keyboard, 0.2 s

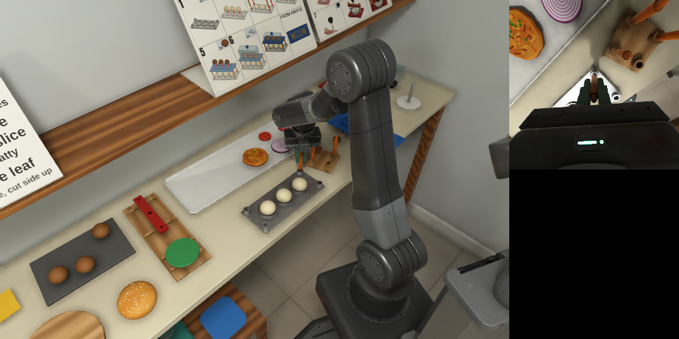R 110 856 914, -1 100 9, 100 0 6, 12. Base. Camera 935, -4 70 71, 100 5 0

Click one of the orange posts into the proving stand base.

> f5 x12
